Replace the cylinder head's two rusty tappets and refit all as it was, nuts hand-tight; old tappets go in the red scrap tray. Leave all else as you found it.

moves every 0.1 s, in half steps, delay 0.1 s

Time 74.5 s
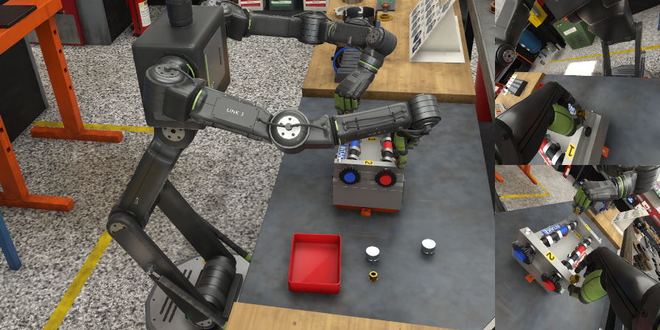C535 R578716555501600501497499600015t515526624i515568625m507544574r491540566l479539559e508675531 L555715616500600500583500556003t516467623i516441624m507456564r490459557l479459552e535678686

R495498502500510500500 L497496501501490498500t505483494i503515494m500499498
R496498500500536500500 L497496501501464498500t503483494r500499499l500499499
R496498500500560500500 L497496503500440500500t502483494r500499499
R493496502501572498500 L495496502498426499500t502481493i502518493r500498499
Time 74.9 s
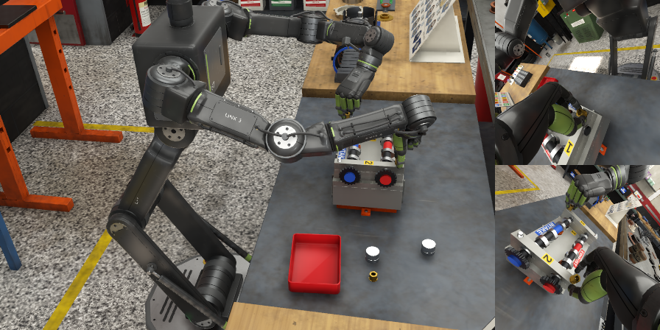C535 R578716555500600500521500598015t515526624i515568625m507544574r491540566l479539559e503682524 L555715615500600501568499574004t517467623i517440625m507455562r490458556l478458551e533679691

R494498504500588500500e449566465 L495496502501410498500t503478491i503521491
R497498503502604501500e454578493 L495496502500396500500t504476490i504522490
R497496501502606501500 L496496500498394499500t504474490i505524490
R497496501500602500500e475546509 L496496500498398499500t504474489i505525489
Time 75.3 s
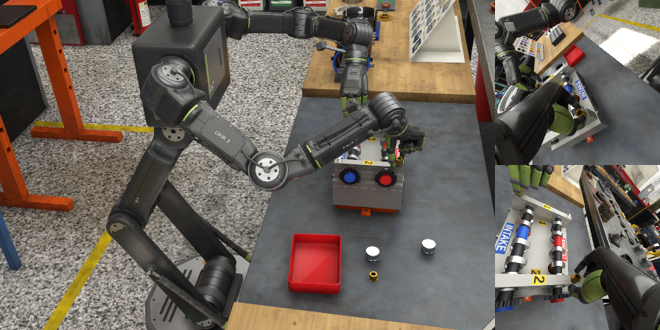C535 R577716555500600501580500560015t515526624i515568625m507544574r491540566l479539559e493697520 L555715616501600501503499600004t517466623i516440624m507455562r490457556l478458551e526680706

R497496501500598500500 L494496500498402499500e478526519
R497498501500600500500 L493496497498400499500t503478492i504522491e480570486
R499498502500604500500t500503501i500495500 L494496498500394500500t503481493i504520492e489584457
R497498501500610500500 L494496498500386500500t503483494i503518493
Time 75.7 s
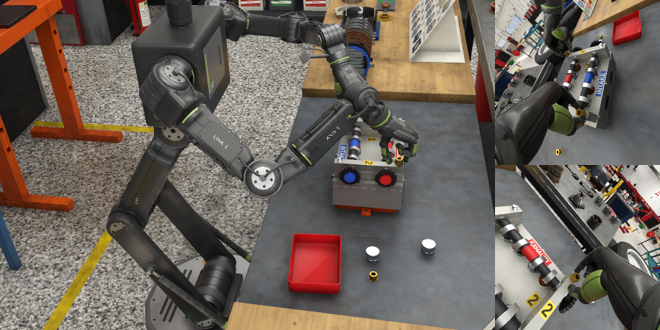C535 R578716555500600501600500490014t515526624i515567626m507544574r491540566l479539559e493702525 L555715616500600501434499576003t516466624i516440625m507455562r490457556l478458551e522690705

R497496501499612502500t500504500i500495500e542484557 L495496496501388498500t502488496i502513496
R497498501499592502500t500505500i500499500e542464536 L495496496499410497500t501496499i500505499
R496498499497556501500t501513496i502485495m500500499r499500499l500500499e529458507 L495496496499446497500t500501500i500499500
R497498497500486500500t503529488i506468486m500500497r499500497l500500498e499474463 L495496496500516500500t501503500i500497500
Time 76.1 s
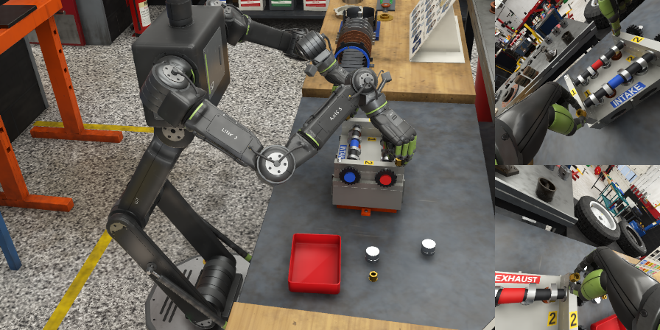C535 R578716555500600501574500433005t516534624i515564626m507544574r490540565l479539559e500697532 L555715616501600500402501522006t515468624i516439625m507455562r490457556l478458551e525696693

R496498499500420500500t505539477i509457474l500500497 L497498497502582501500t501504500i500495500
R494498500500390500500t505537479i509461477m500500497r500500497 L497498501502610501500t500506500i500494500m500501505r500502504l500502504
R496498500500386500500i509460476m500500497r500500497l501501498 L497496503500612500500i499496500m500501506l500501503
R496496500500390500500t504534481i509461477m500500497l501501498 L499496502498608499500t499503500m500500506r500502507l501502506
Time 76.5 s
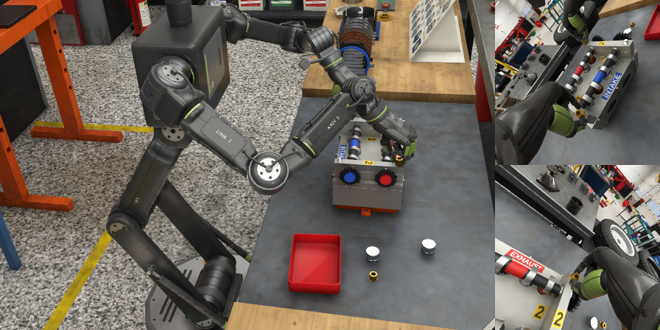C535 R578716555500600500600500494001t516537622i515562625m507544570r490540562l479540556e493696519 L554715616500600502439498579014t516473624i516433625m507456566r490459559l478459553e522690704

R496498500500392500500t503530484i508463480m500500497r500500497l501501498 L500496500497606501500m500500506r500500504l500500503
R497498501502392501500t503526487i507467483m500500497l500500498 L502496501497606501500m500500505r500500504l500500503
R497498501502390501500t502522489i506470486m500500497r500501497l500500498 L500498500497606501500m500501504l500500502
R495498502503390499500t502519492i505475489m500500497l500500498 L498498499498606499500t499496500i500504500m499500503r500501503l501501503
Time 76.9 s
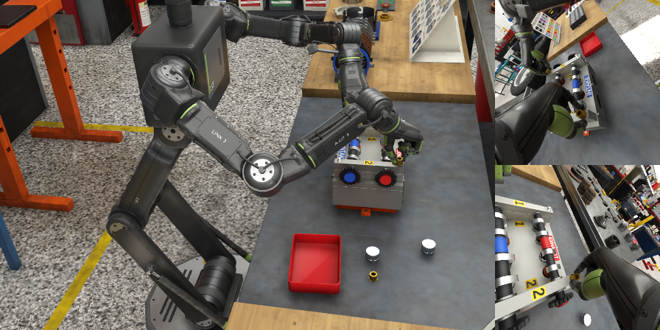C535 R578716554500600500575500566001t516537623i515562625m507544566r490540559l479541553e494691515 L555715616500600501513499599015t515474624i515432625m507457572r490459564l478460557e525687701

R495498502503394499500t502518492i505476490m500500497r500501498l500501498 L496498499498604499500
R495496502503398499500t502515495i504481493 L496498500500600500500i500505500
R495496502501416498500t501506498i501493498m500500501r500500501l500500501 L497498501500580500500t500497500i500504500
R494496504501440498500t500499500i500501500 L497496501500554500500t500497500
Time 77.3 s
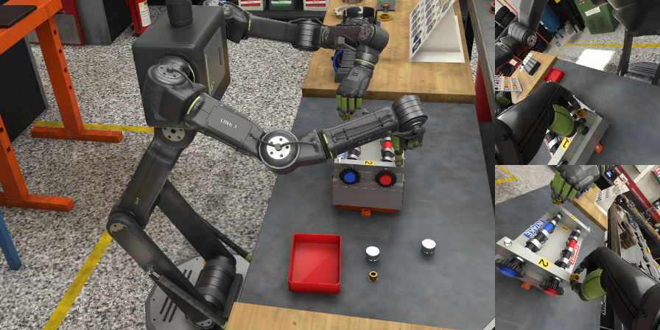C535 R578716554501600501514499599003t515535623i516562625m507544564r490541557l478541552e505680525 L555715615500600500574500567008t515470624i515437625m506457574r490460566l479461560e532685687

R492498503500490500500t501498500i499503500 L496496500500506500500i500502500
R494498504500540500500t500497500i499505500 L496498500500458500500t501493498i502510497m500500499r500500499l500500499
R496498500500566500500i500504500 L497498501501432498500t503480493i504522491m500500497r500500497l500500497e479510554
R496496500500582500500i500501500 L497498501501418498500t504468485i506532483
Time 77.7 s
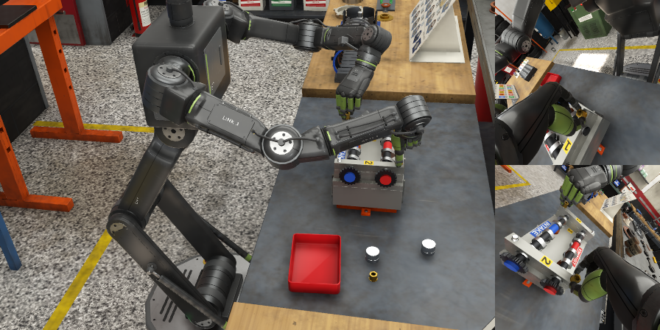C535 R578716555501600500530499595009t515531623i515566625m507544565r490541558l478541553e501684521 L555715615500600501560499580004t514468624i516441625m506457573r490460565l479461558e531686691

R497498503502596501500t500498500m500500501e453572482 L497498501500402500500t505470486i506529485m500500497r500500497l501500497
R497498503502604501500t500496500m500499504r500499503l501498503e460576504 L497496503498394499500t506469486i506529485m500500497r500500497l501499498
R497498503500606500500t500496501i500501500m500499505r500498503l501499504 L497496503498394499500t506471487i505528486m500500497l501499498
R499496502500606500500m499500505r500498503 L496496500499394497500t506474489i505526488m500500497r500500497l500500498e470540516
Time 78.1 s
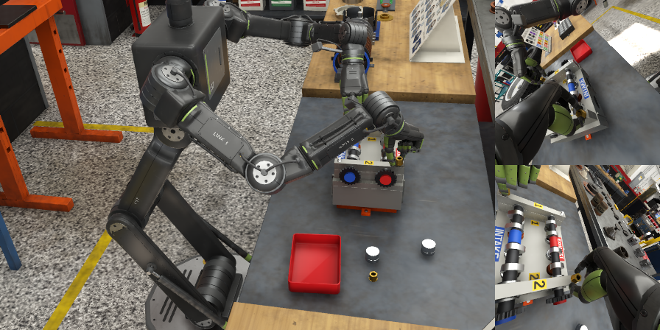C535 R577716555500600500586500550011t515528623i515566625m507543569r490540561l479539555e492697519 L555715616500600501490499600003t513466623i516441625m506456569r491460561l479460555e523687705

R499496502500610500500m499500502r500500502l500500502 L496496499501390498500t506478491i504523490m500500497l500500498e472574478
R497498501500614500500t500503501i499497501m499500504r500501505l500499503e517520550 L496496499500386500500t506484495i502517494m500500497r499500497l500500498
R498496499500616500500m500500503r500501504 L496498499500382500500t506488496i501514495m500500497l500499498e503544443
R497498501500614500500t500504500i500496500e541486559 L494496498499384497500t505492498i500510497r500499499
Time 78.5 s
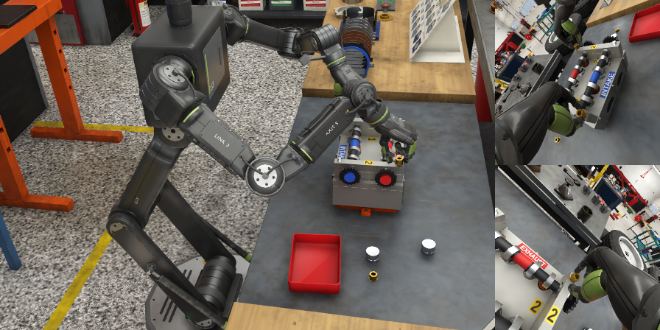C535 R577716555500600501596500471011t515529624i515566626m506543573r490540565l479539559e494702527 L555715616500600501420499560004t513467623i516440625m506456566r490460558l479460553e520699698

R497498501499592502500t500505499i501493498e543462534 L494496498499408497500t500497499i502504499m500500501r500500501l500500501
R498498499499554502500t502519493i504478492m500500498r500500498l500501498e531460510 L495496496501446498500t498500500i501500500
R496498499499486502500t504532485i506466483m500500497r500500497l501500497 L497498497503514499500t498502500i501498500
R494496498500424500500t506541475i509456472m500500497r500500497l501501497 L496498499502574501500t499504500i501496500
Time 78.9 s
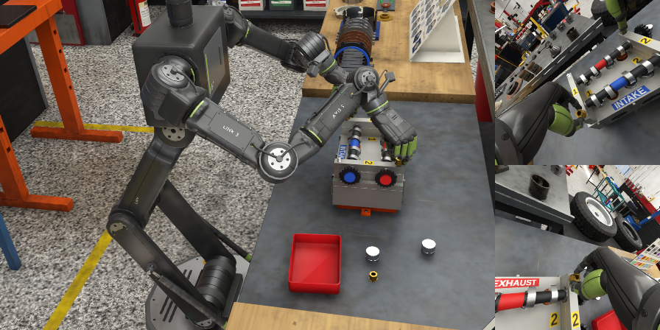C535 R578716555500600501579501439001t515536623i516562625m506543572r490540564l479539558e499696529 L555715615500600500404500529006t512469624i517439625m506456566r490460559l478460553e522702690

R494496500500394500500t507542473i510455469m500500497r500500497l501501497e460498426 L497496501500602500500t502506500i500494500m500501503r500500503l501501502
R496496500500388500500t507543471i510454467m500500497r500500497 L497496501500608500500t504500501i498500500m500500508r500500507l501501506
R498496499500388500500t506540475i510454469m500500497r500500497l500500498 L499496502498610499500t505481495i501519494m500500506r500499505l500501504
R498496499503388499500t505536478i510455473m500500497r500500497l500500498 L502496501498606499500t502496501i499503500m500499504r500499504l500500504
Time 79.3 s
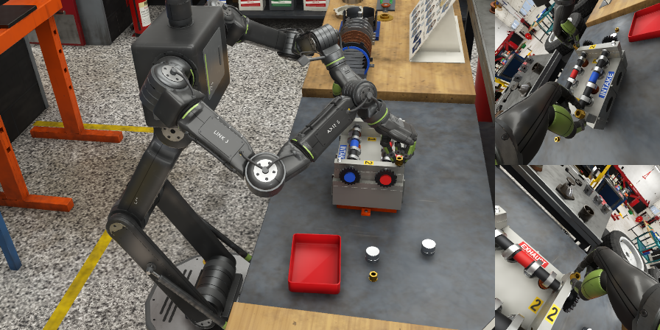C535 R577716555499600500599501514000t516539622i515564624m506543568r490540561l479540555e492695516 L554715616500600502452499588006t515468624i516439625m506457573r490460565l479461558e520696702

R500496500503392499500t505535479m500500497l500500498 L502496501497580501500t501489497i501510497r500500501l500500501
R499496502501394498500t505533481i509457476m500500497r500501497l500501498 L500496500497546501500t502470486i505528486m500500498r500500498l500500498
R499496504501394498500t505532482i509458477m500500497l500501498 L500498500498492499500t505456475i508539475m500500497l501500497
R498496506501396498500t503527486i507464482 L498498499499444497500t504461479i507534479m500500497r500500497
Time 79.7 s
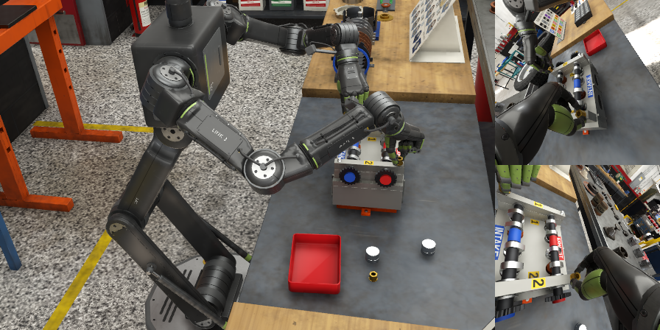C535 R578716554501600500560499580000t516538622i515563624m506543565r491541557l479541552e496688516 L554715616500600501482499598003t516467624i516442624m506456572r490460564l479461557e521694702

R495496507502422501500t501512495i503484495m500500501r500500501l500499500 L497496501499416497500t503463481i507532482m500500497r500500497l501499498
R495496507502458501500t500501500i500502500l500499501 L497496501498408499500t503466484i506530484m500500497l501500498
R494496504499516502500t500500499i499505500r500499501 L498496499500406500500t502471487i505526487m500500497r500500497l500500498
R493498502497572501500t500500499i499506500 L498494499500406500500t501476490i504522490m500500497r500500497l500500498
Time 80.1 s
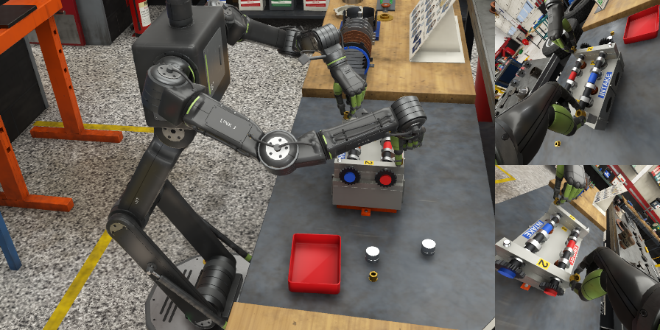C535 R578716555501600501535499594005t515534623i516564624m507543565r491540558l478540552e500684520 L555715616500600500426500568003t516466624i516441624m506456568r490460561l479461555e521697700

R493500502499600502500t501501499 L498492499501408498500t500481493i503517493m500500497l500500498
R495498502500604500500t501498501i500501501m500500506r500500505l501499504 L498490499501412498500t500484495i502514495m500500497r500499497l500499498
R499498504500604500500t500495502i500495501m500500509r499500508l501499507 L498492499500438500500t501486495i501514495m500500497l500499498
R499498504500604500500t500504500i501494499m500500507r499501506 L498496499500472500500t502485495
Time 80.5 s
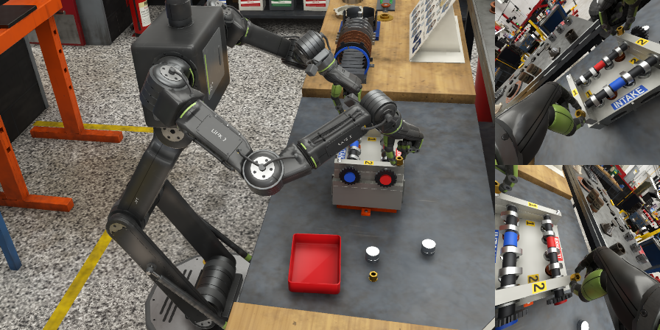C535 R577716555500600500589500545008t515532623i515567625m507543570r490540563l479539556e492692513 L554713615501600500401501515004t514467624i516440625m506456565r491459557l479460552e524701687

R499498502500588500500t500501501i500496500m500501504r500501504 Lt502487496i502512496m500499498r499499499l500499499
R499496502501562498500t501511497i502487496m500501500r500500501 Lt501490497i502510497
R497496501500534500500t504530486i506467485m500500498r500500498l500500498 Lt501491497i502509497r499498499
R496498500500514500500t508546469i511453468m500500497r500500497 Lt501490497
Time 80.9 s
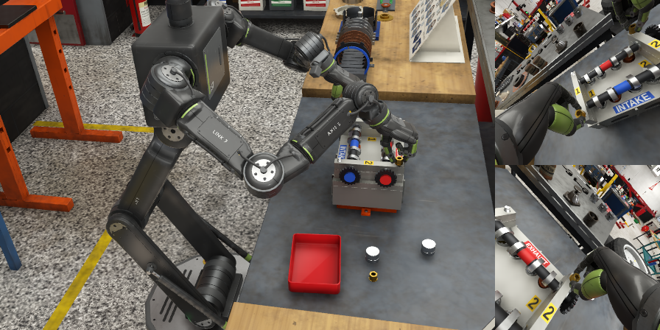C535 R578716555501600501600499499002t515536623i516562625m507544573r490540566l479539559e492694516 L555713616501600500401501512005t515467624i516440625m506455563r490458556l478459551e524701686

Ri511454468m500500497r500500497l501500497 Li501510497
Rt507543471i510455469m500500497r500500497l501501497 Lt501488497i501511497
Rt507540475i510455471m500500497r500500497 Li501512496
Rt506537477i510455472m500500497r500500497l500500498 Li502513496
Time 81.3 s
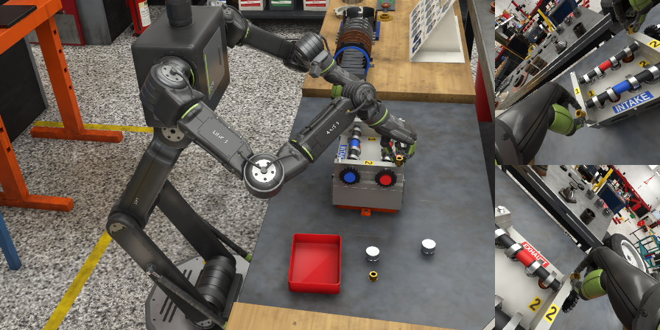C535 R577716555501600501600499497000t515539622i515564624m507544569r490540561l479540555e492695516 L554713615501600500401501512005t515467624i516439625m506455563r490457556l478459551e524701686

R500496500t506536479i510456474m500500497r500500497l500500498 L499498502i502512496
R503496499t505533482i508460479m500500497l500500498 Lt501491497i502510497
Rt504531483i508462480m500500497r500501497l500501498 L499498502t501492498i501508498
R503496499t503530484i507464482m500500497l500501498
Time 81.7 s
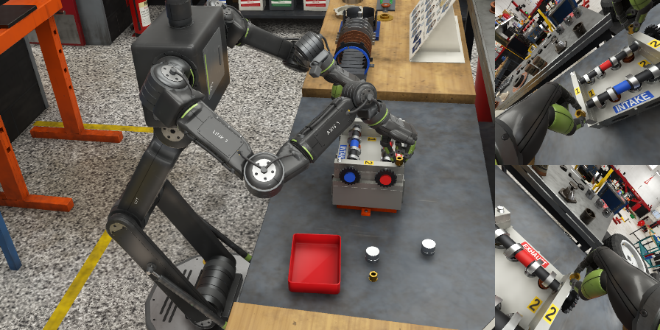C535 R578716555501600501600499497001t516537623i515562624m507544565r490540558l479540553e492694516 L554713616501600500401501512005t515467624i516439625m506455563r490457556l478459551e524701686

Rt503528486i507467484m500501498 Lt501493498i501507498
R500496500t503527487i506470486m500501498r500501499l500501499 Lt500494498
R498496499500494500500t502524490i505474489 L497496501t500496499i501505498m500500501r500500501
R498498499500458500500t501522491i504477490r499501499 L496484505500502500500m500501502l500500501e507486505
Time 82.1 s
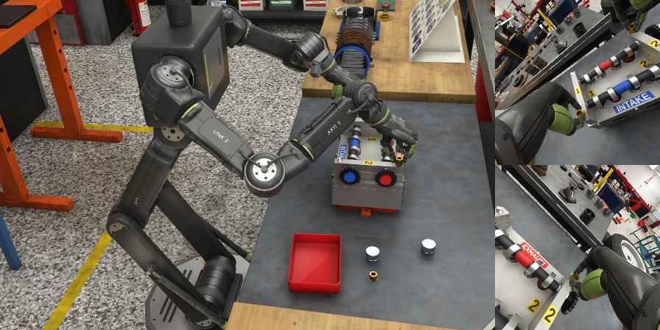C535 R578716555501600501600499499002t516536623i515561624m507545563r490542557l478541551e493694516 L555713616501600500401501512005t515468624i516439625m506455563r490457556l478459551e524701686

R498498499500418500500t501521492i504477491r499501499 L496470511500506500500t500494498i500505498r500500502e514468518
R498498499500398500500t500520492i503479492 L494484532500514500500t501491498i501508498m500500501r500500501e497474551
R497498501500394500500t501523490i503476490 L495514556500524500500t501488497i501511497r500500499
R497498501500394500500t501522491i504477491r500501500 L493544568498544499500t501488496i502512496m500499499l501500499
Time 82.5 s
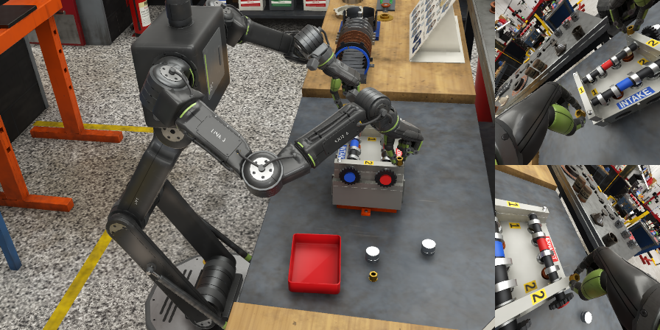C535 R578716554500600500579500562003t516536623i518562625m507545562r490542556l478542551e493689513 L554712622501600500402501522004t515467624i516439625m507456564r490457557l478459552e523697697

R497496503501396498500i502477490 L492566570498564499500t501490497i502511497e412496631
R499494504501406498500t508527488i498472486 L493570557498570499500i502511496
R500492500501420498500 L494564536498564499500t501489497i502512496m500500499r500499499
R500492500500428500500t508524490i501476489 L498558521496558499500t501487496i502514495
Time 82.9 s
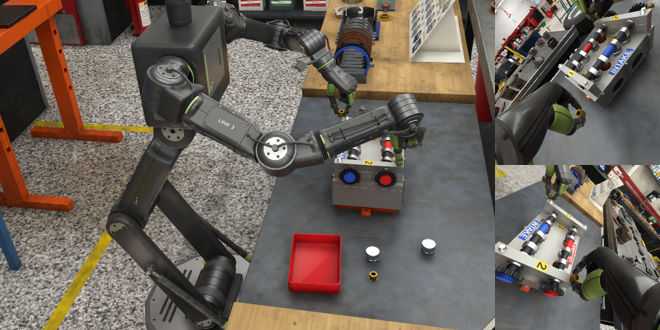C535 R578715555501600501522499598002t513535623i516560625m507545562r490543556l478542551e503680523 L553726634501600500423501564005t515467624i516440625m507455563r490457556l478459551e507694720

R498494499500446500500t506521492i503480492 L498570516496558499500t501485495i502515495
R496496500500474500500t503518493i502482493 L499592514496560499500t501484494i502516494
R494498500t503517494i501484494 L496596511498550499500
Rt502516494i501485494 L496578505499532497500
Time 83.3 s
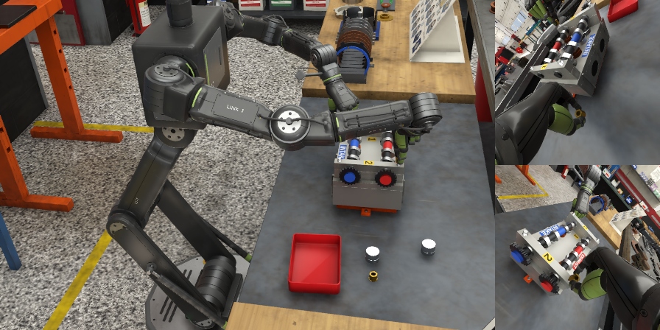C535 R579715555500600502498498600003t517535623i515561625m507545562r490543556l478542551e509673530 L553744637500600497455502589004t514466624i516440625m507455563r490457556l478459551e502694724

R494498498498500499500t501515495i502486495 L496554499499516497500
L498534499t502486496i503514495
Rt501520492i503480492 L498518499t501493498i501507498
Rt502522491i504479491 Lt499500500i499500500
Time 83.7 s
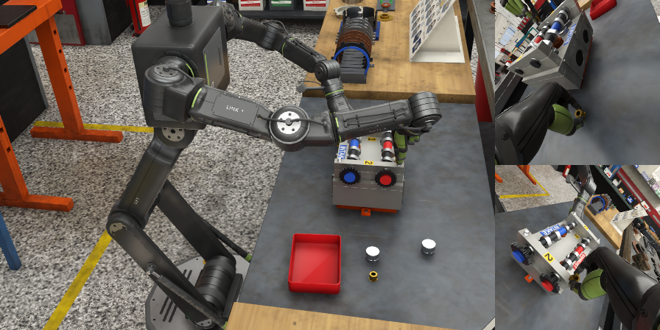C535 R578715555501600501497499600003t517535623i515561625m507545562r490543556l478542551e509673530 L553753637501600497462503592005t514467624i516440625m507455563r490457556l478459551e501696722

Rt501523491i504477491 L498500499t500502500i499498500
Rt502525490i505476490 L498500499t500503500i500496500
Rt502526489i505475489
Rt501523491i504476490
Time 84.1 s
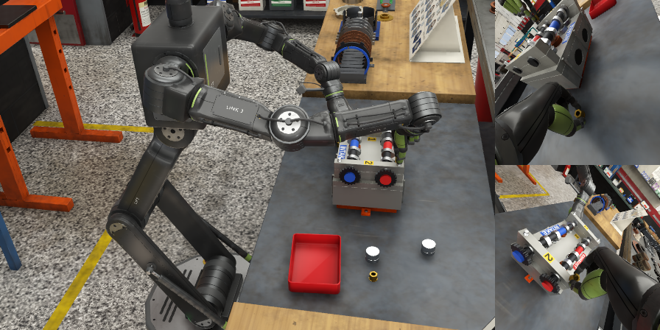C535 R578715555501600501498499600002t517536623i515561625m507545562r490543556l478542551e509673530 L553754637501600497462503592009t514470624i516436625m507455563r490457556l478459551e501697722

Rt501520492i504478491 Lt501502500m500500502r500500503l500502502
Rt501518493i501480492 Li500499500m500502507r500502506l500502505
Rt506515494i494482492 Lm500501508r500501504l501502505
R493500497t508515495i500484494 L497496497i499499500m500501507r500502505l500500503
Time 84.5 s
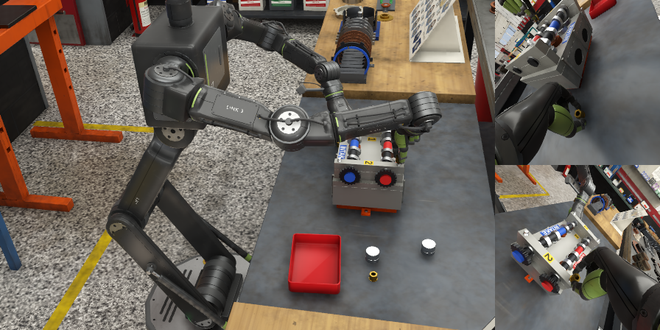C535 R578715555501600501497499600003t513535623i518561625m507545562r490543556l478542551e509673530 L553754637501600497462503592011t515471624i516435625m507457568r490458561l478461555e501697722

Rt507515496i500485495 Lm500500505r500501504l500500502
Rt504515495i501486495 Lt500501500m500500502r500502503l500500502
Rt501514495i501487495 Lm500500502r500500502l501501502
Rt500512496i502488496 Lr500500502l501500502
